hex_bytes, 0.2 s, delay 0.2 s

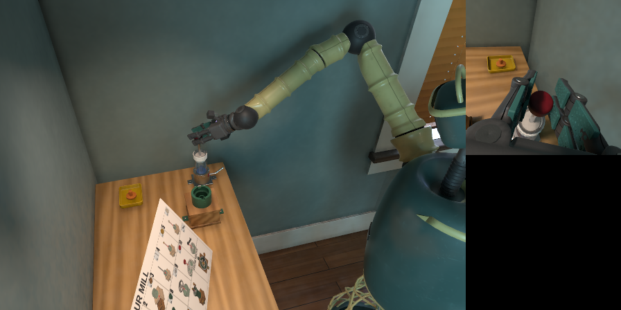R -144 865 1165, -81 53 24, 28 0 96, 32. Base. Camera 1099, 0 64 77, 100 0 0

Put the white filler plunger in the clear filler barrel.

796802845800800800CD6800800800
